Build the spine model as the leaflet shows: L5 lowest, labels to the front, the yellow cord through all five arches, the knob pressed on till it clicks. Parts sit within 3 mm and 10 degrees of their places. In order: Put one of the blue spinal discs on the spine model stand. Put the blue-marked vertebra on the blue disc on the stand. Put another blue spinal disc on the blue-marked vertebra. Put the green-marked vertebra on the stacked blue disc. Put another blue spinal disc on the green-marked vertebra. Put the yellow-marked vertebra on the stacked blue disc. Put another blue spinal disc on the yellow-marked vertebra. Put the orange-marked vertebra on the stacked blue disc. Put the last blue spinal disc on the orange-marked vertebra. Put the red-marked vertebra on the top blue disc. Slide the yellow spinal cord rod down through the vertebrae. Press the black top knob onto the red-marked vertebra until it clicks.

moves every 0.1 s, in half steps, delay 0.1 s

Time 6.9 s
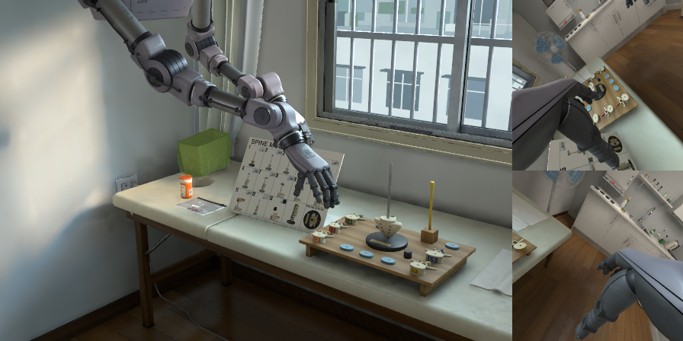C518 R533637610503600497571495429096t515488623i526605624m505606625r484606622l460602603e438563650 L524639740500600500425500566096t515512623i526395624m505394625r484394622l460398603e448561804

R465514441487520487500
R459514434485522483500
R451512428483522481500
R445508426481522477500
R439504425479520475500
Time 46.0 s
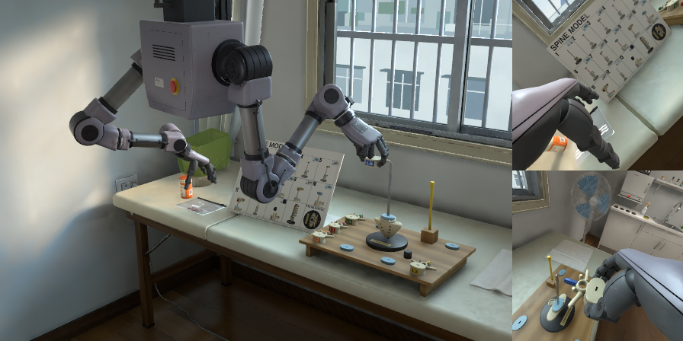C518 R581633679521595523575499434044t515516624i523576626m505575625r488543556l472540551e499645663 L445684782500600500421500439096t515512623i526395624m505394625r484394622l460398603e363616719

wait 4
R513500513
R526500524500502500500
R535498533
R539498537
R539500537
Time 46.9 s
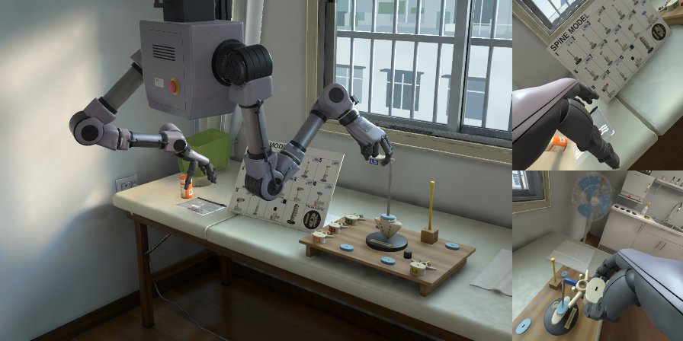C518 R587632684521595523574499433044t515516624i523576626m505575625r488543556l472540551e505644669 L445684782500600500421500439096t515512623i526395624m505394625r484394622l460398603e363616719

R539502535
R537502533500502500500
R534500529
R526502524
R515502515
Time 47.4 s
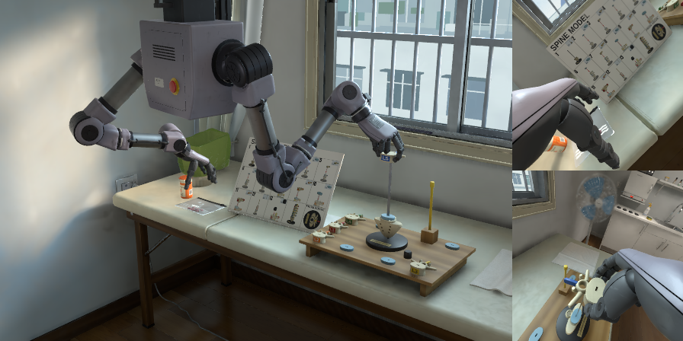C518 R597633693521595523574500432044t515516624i523576626m505575625r488543556l472540551e512641675 L445684782500600500421500439096t515512623i526395624m505394625r484394622l460398603e363616719

R504504506
R502504500
R500506500
R500506500
R500506500
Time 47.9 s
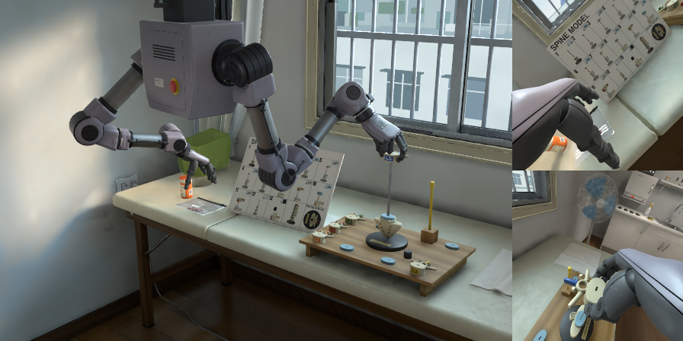C518 R598634694521595523574499433044t515516624i523576626m505575625r488543556l472540551e512641675 L445684782500600500421500439096t515512623i526395624m505394625r484394622l460398603e363616719

R500504500
R500506500
hold
R498506500
hold
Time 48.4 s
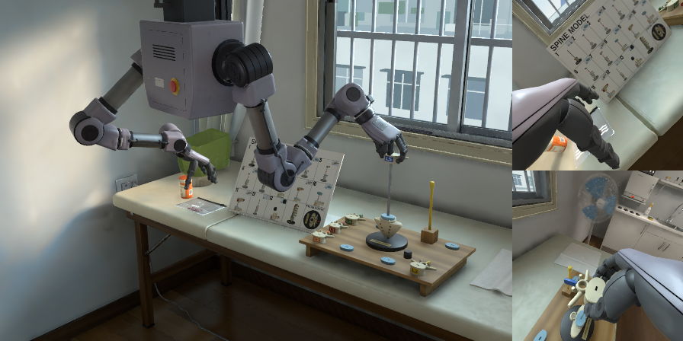C518 R599635694522595523574499433044t516516624i523576626m505575625r488543556l472540551e512641675 L445684782500600500421500439096t515512623i526395624m505394625r484394622l460398603e363616719

hold
R498500500
R498494498
R494486494
R487480487
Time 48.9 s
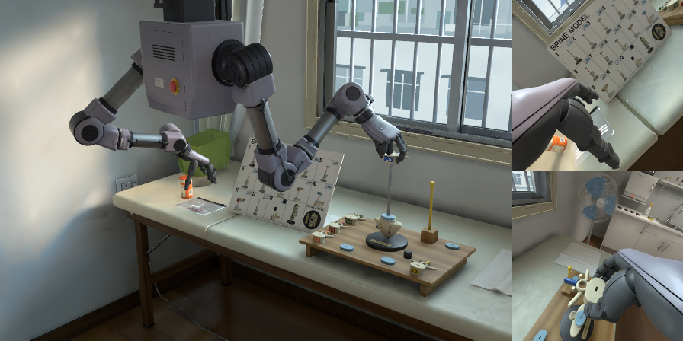C518 R598634694521595523574499433044t516516624i523576626m505575625r488543556l472540551e512641675 L445684782500600500421500439096t515512623i526395624m505394625r484394622l460398603e363616719

R478484480
R470492472
R465496469
R465498467
R465500469
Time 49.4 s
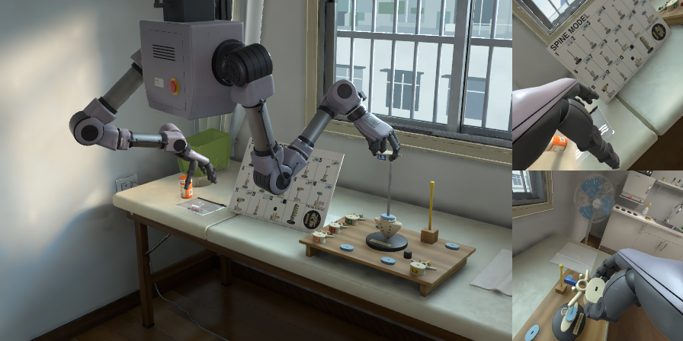C518 R590631686522595523574499433044t515516624i523576626m505575625r488543556l472540551e507643671 L445684782500600500421500439096t515512623i526395624m505394625r484394622l460398603e363616719

R465502469
R470502472
R474500476
R481500483
R487502487
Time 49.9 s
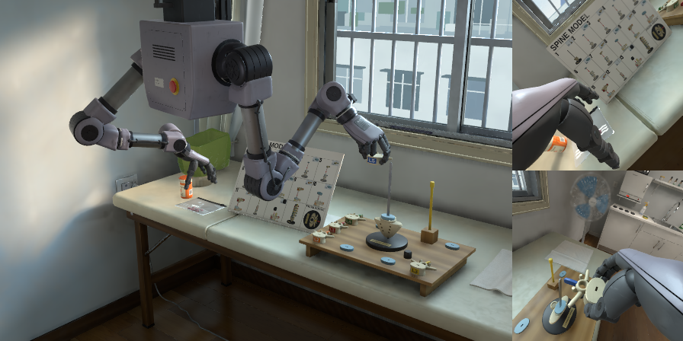C518 R582631679522595523574499433044t515516624i523576626m505575625r488543556l472540551e501645665 L445684782500600500421500439096t515512623i526395624m505394625r484394622l460398603e363616719

hold
hold
hold
hold
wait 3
R513500511
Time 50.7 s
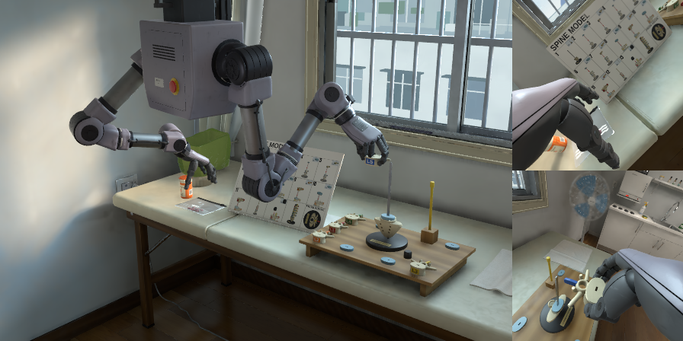C518 R582631679521595523574499433044t515516624i523576626m505575625r488543556l472540551e501645665 L445684782500600500421500439096t515512623i526395624m505394625r484394622l460398603e363616719

R526502524
R535502533
R537502537
R539502537500498500500
R539502535
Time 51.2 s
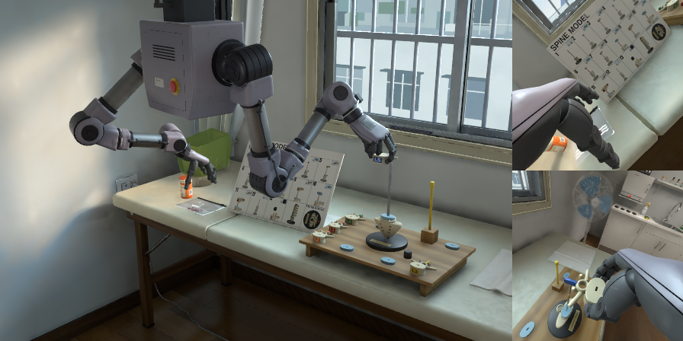C518 R590632687521595523574500433044t515516624i523576626m505575625r488543556l472540551e507643671 L445684782500600500421500439096t515512623i526395624m505394625r484394622l460398603e363616719

R539502533
R533504532
R524504522
R515504513
R506504506
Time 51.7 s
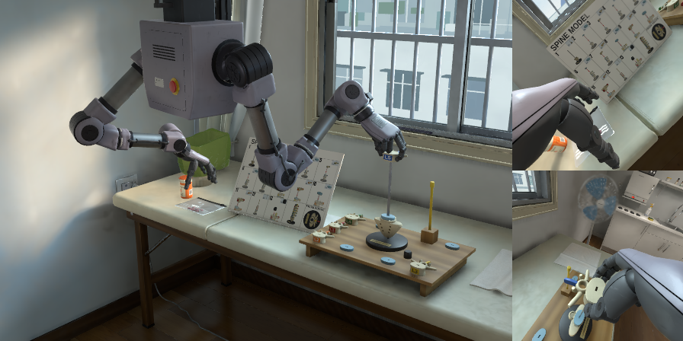C518 R598633694521595523574500433044t515516624i523576626m505575625r488543556l472540551e513641675 L445684782500600500421500439096t515512623i526395624m505394625r484394622l460398603e363616719

Rt499510499m500494498
R500504500
R500506500
R500506500
R500506500
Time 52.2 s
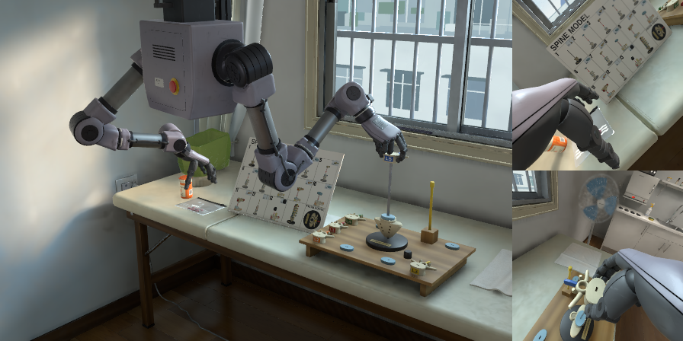C518 R598634694521595523574499433044t514516624i523575626m505575625r488543556l472540551e512641675 L445684782500600500421500439096t515512623i526395624m505394625r484394622l460398603e363616719

R500506500t502510499
R500506498
hold
hold
hold
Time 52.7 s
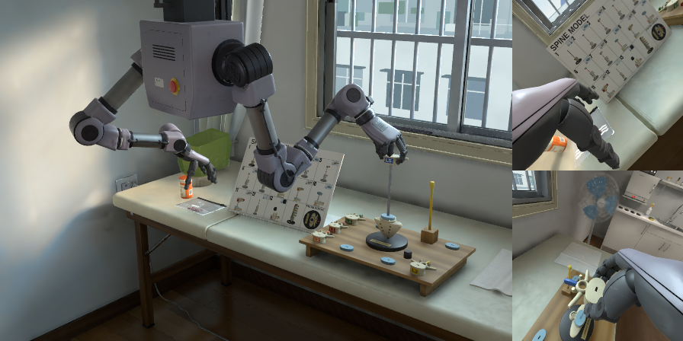C518 R598636694521595523574499433044t515516624i523575626m505575625r488543556l472540551e512641674 L445684782500600500421500439096t515512623i526395624m505394625r484394622l460398603e363616719

R500512502
R500526502
R498538500
R498548500
R500560502
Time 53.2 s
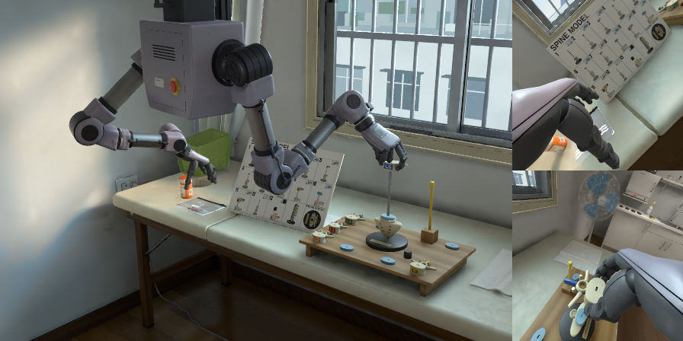C518 R598643694521595523574499433044t515516624i523575626m505575625r488543556l472540551e508643672 L445684782500600500421500439096t515512623i526395624m505394625r484394622l460398603e363616719

R500568502
R500570500
R500570500
R500570502
R500570502
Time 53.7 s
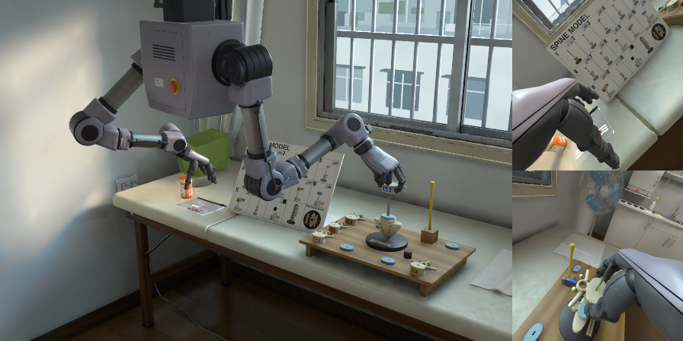C518 R598662694521595523574500433044t515516624i523575626m505575625r488543556l472540551e501645665 L445684782500600500421500439096t515512623i526395624m505394625r484394622l460398603e363616719

R500564500
R500556500
R500544502
R500534500
R500524500
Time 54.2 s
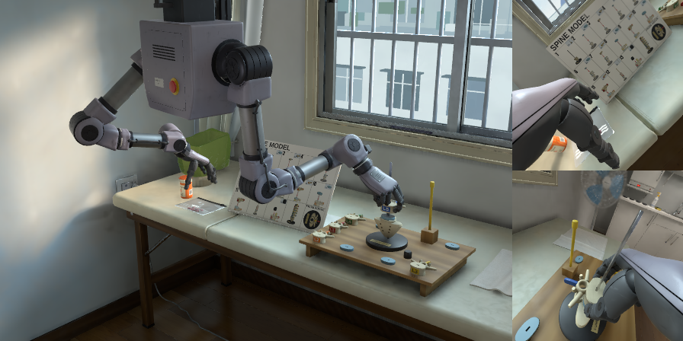C518 R598676694521595523574499433044t515516624i523575626m505575625r488543556l472540551e498645662 L445684782500600500421500439096t515512623i526395624m505394625r484394622l460398603e363616719

R500514500
hold
hold
R500500502
hold
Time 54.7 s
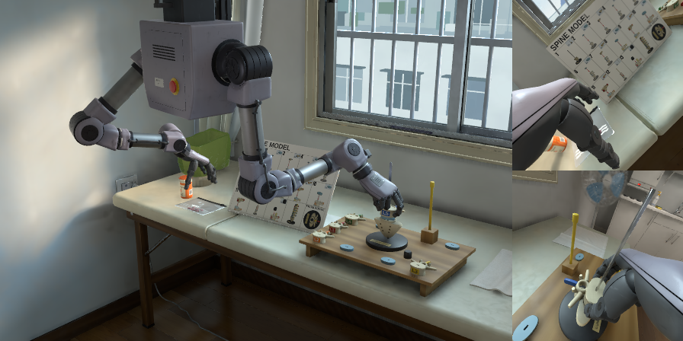C518 R598678694521595523574500433044t515516624i523575626m505575625r488543556l472540551e498646662 L445684782500600500421500439096t515512623i526395624m505394625r484394622l460398603e363616719

Rt501508499i500497499m500496499
Rt500503500i500499500m500499500
Rt500499500i500501500m500501500
hold
R500500500t500499500i500501500
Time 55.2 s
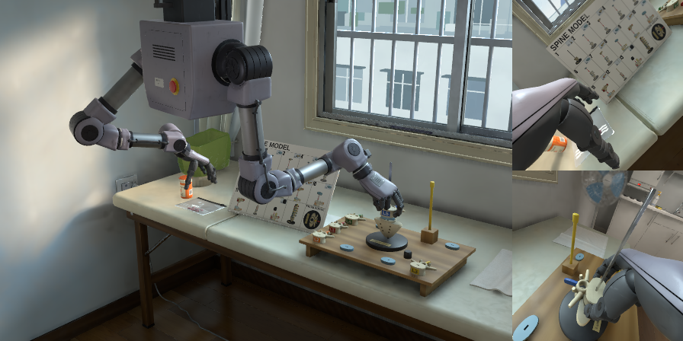C518 R598678694521595523574499433047t515515624i523577625m505577625r488543556l472540551e498646662 L445684782500600500421500439096t515512623i526395624m505394625r484394622l460398603e363616719

Rt500499500i500501500m500501500
Rt500497500i500503500m500503500
Rt500494500i501507500m500507500r500499503l500499502
Rt500495500r500499505l500499504
Rr500499505l500499504
Rr500499505l500499505
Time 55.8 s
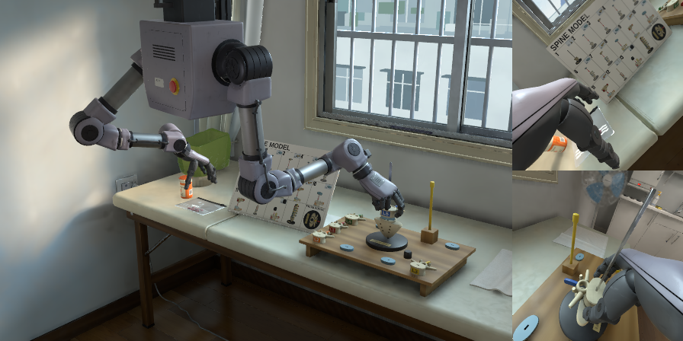C518 R598678694521595523574500433059t515509624i524584626m505584625r488542559l473539554e498646662 L445684782500600500421500439096t515512623i526395624m505394625r484394622l460398603e363616719

Rr500499504l500499504
Rr500498504l500499503
R496498494l500500502
R489496487r500499502l500500501
R480492477
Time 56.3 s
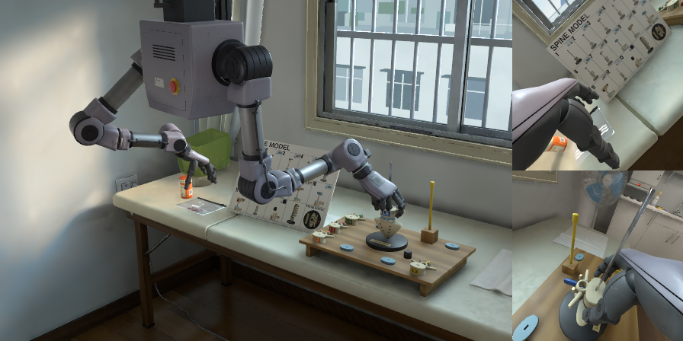C518 R598678693521595523574500433061t515509624i524584625m505584625r489540565l473538559e497646661 L445684782500600500421500439096t515512623i526395624m505394625r484394622l460398603e363616719

R474490470
R471488466
R469486464
R473486468
R478488476
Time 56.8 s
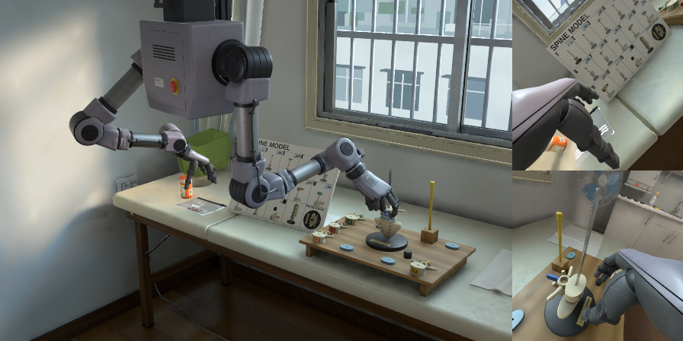C518 R590674685521595523574499433061t515509624i524584625m505584625r489540566l473538559e490646653 L445684782500600500421500439096t515512623i526395624m505394625r484394622l460398603e363616719

R487492487
hold
hold
hold
hold
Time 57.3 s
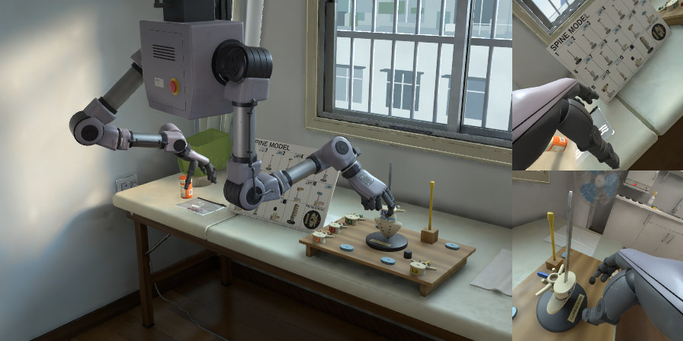C518 R588673683521595523574499433061t515509624i524584625m505584625r489540566l473538559e488646651 L445684782500600500421500439096t515512623i526395624m505394625r484394622l460398603e363616719

Rt500498501i500503501m500496499
Rt500492501i501510501m500482490
Rt500485500i501516500m500464470
Rt501483498i502516498m500467456
Rt501488498m500482463
hold
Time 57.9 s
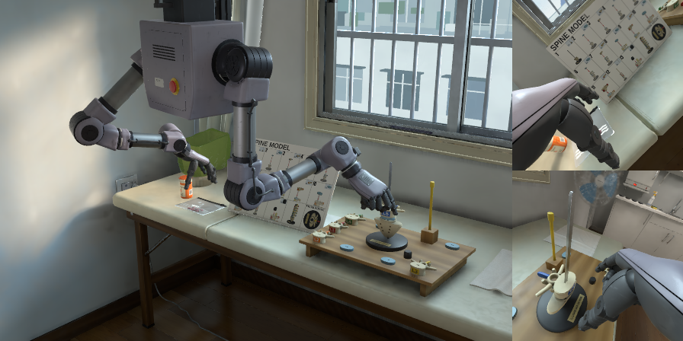C518 R588673683521595523574499433068t515492624i526603625m505545586r489540566l473538559e488646651 L445684782500600500421500439096t515512623i526395624m505394625r484394622l460398603e363616719

Rm500499494
hold
hold
hold
R525510492500496500500t500508501i500493501
R551524484502490500500t500511501i499490501
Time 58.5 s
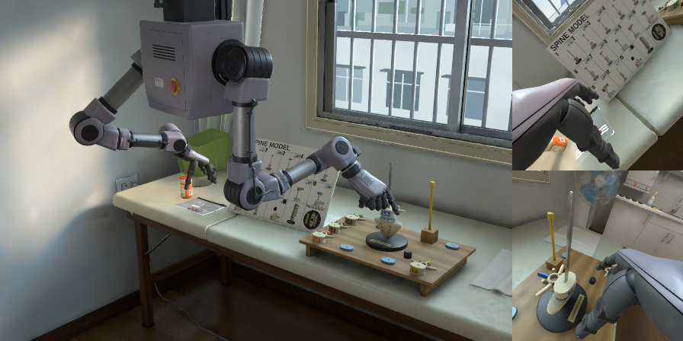C518 R589674683521595523575500433071t515488623i526605625m505543575r489540566l473538559e490646650 L444684782500600500421500439096t515512623i526395624m505394625r484394622l460398603e363616719

R568530471504482498500t500513501i499488501
R575534460504476498500t500511497i499490498
R581538460504470498500t500511491i499490493
R586536469504466498500t500510487i499490489
R593534485504464498500t500508489i500491487
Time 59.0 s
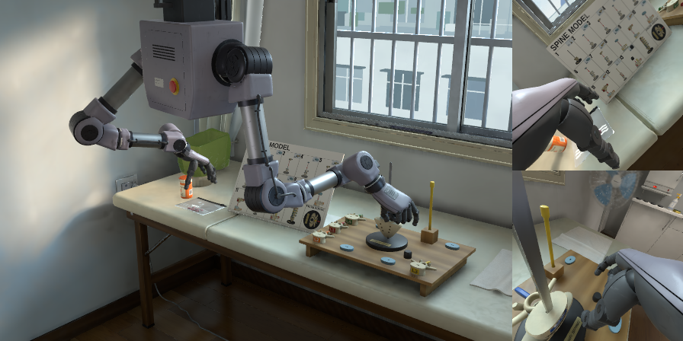C518 R608683674517594529587500450040t516509619i524585621m505543575r489540566l473538559e509642631 L445684782500600500421500439096t515512623i526395624m505394625r484394622l460398603e363616719

R598534498502464498500t500504493i500496493
R599532514500466500500t500501499i500501500
R596532525498468502500t500506498i500495499m500500498r500500499l500500499
R587530529496472502500t500501499i500499498m500500499r500501500l500500501
R572530528496478502500t500503499i500497499r500500499l500499500
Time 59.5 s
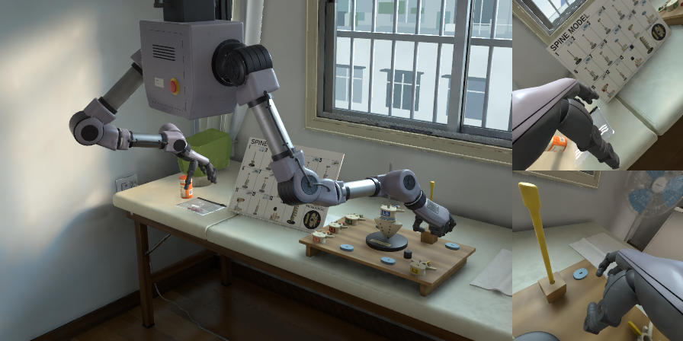C518 R634692676505594534598502480028t516517609i524576612m505544574r489540566l473538559e532636640 L445684782500600500421500439096t515512623i526395624m505394625r484394622l460398603e363616719

R556532524498482502500t500498500i500501499m500500501r500500501l500500501
R540530519498486500500
R523524512
R511518507t500499499
R504510502500500500500
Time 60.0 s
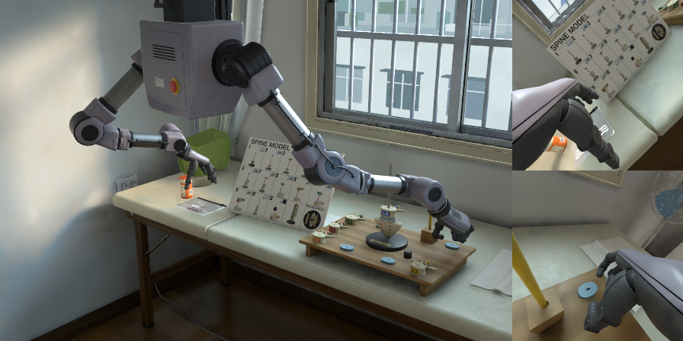C518 R646699681500595532600503493029t516516609i524577610m505543574r489540566l473538560e545629652 L445684782500600500421500439096t515512623i526395624m505394625r484394622l460398603e363616719

hold
hold
hold
hold
hold
hold
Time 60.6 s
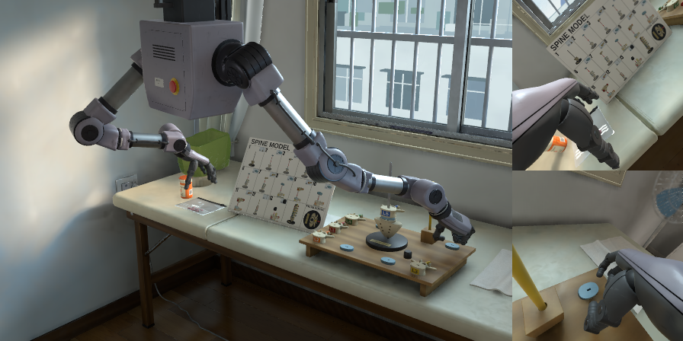C518 R646700681500595533600503493029t516516608i524577610m505543574r489540566l473538560e545629653 L445684782500600500421500439096t515512623i526395624m505394625r484394622l460398603e363616719

R503504508500502500500
R507510515
R507518517500502500500
R507524513500504500500
R502526506
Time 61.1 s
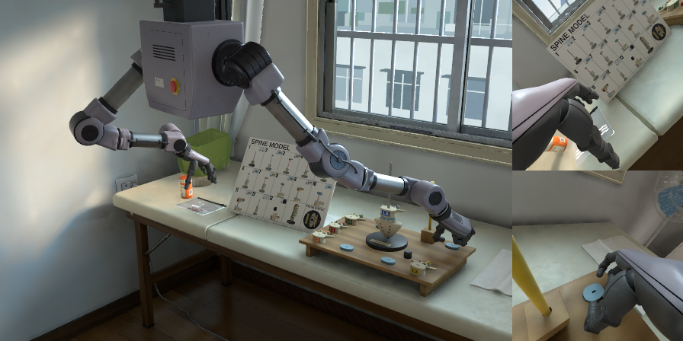C518 R647703684500595533600503491029t516516608i524577610m505543574r489540566l473538560e548626659 L445684782500600500421500439096t515512623i526395624m505394625r484394622l460398603e363616719

R500524502
R500518500
R500510500
hold
R498504498i500501500
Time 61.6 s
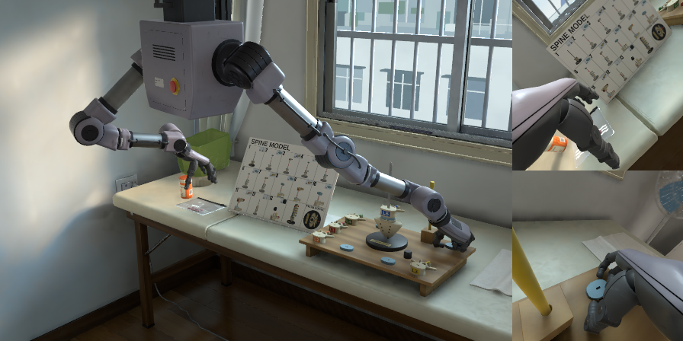C518 R647707684501594533599502490029t516516608i524576610m505543574r489540566l473538560e552622663 L445684782500600500421500439096t515512623i526395624m505394625r484394622l460398603e363616719

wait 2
Rt499501500i500499500
Rt499505500i499495500
hold
Ri500495500
Rt500504500i500495500
Rt500504501
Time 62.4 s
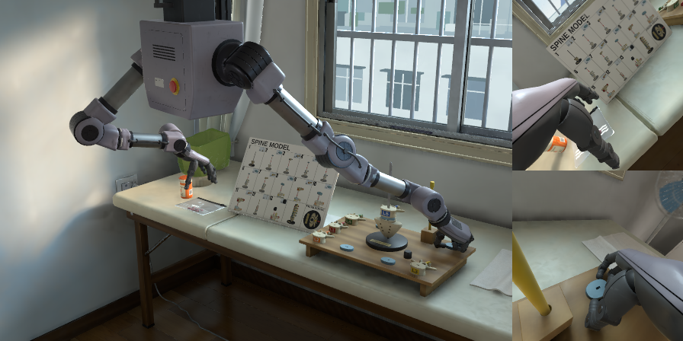C518 R647707684501595533599503490023t516520608i523571609m505543574r489540566l473538560e552622663 L445684782500600500421500439096t515512623i526395624m505394625r484394622l460398603e363616719

Ri500496501
Rt500500501i500499500r500500499l500500499
Rt500502499i500497498m500500497r500500497l500500498
R498504500t500504499i500496498l500500497
Ri500495498m500500497r500500497
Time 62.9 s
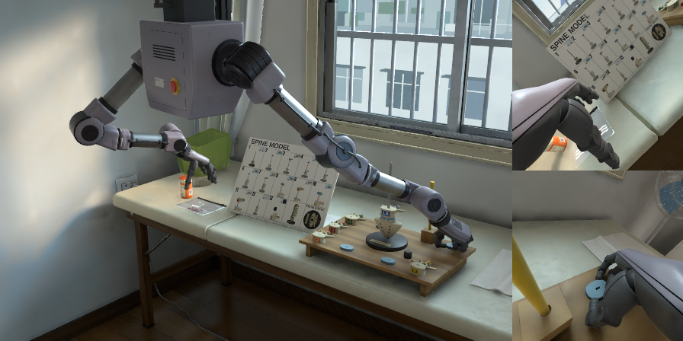C518 R647707684501595533599503490019t516522608i523568609m505544573r489540564l473538559e552622663 L445684782500600500421500439096t515512623i526395624m505394625r484394622l460398603e363616719

Rt500504500m500500497r500500497l500500498
Ri500495499m500500497r500500497l500500498
Rt500505500m500500497r500500497l500500498
Rm500500497r500500497l500500498
R498502500
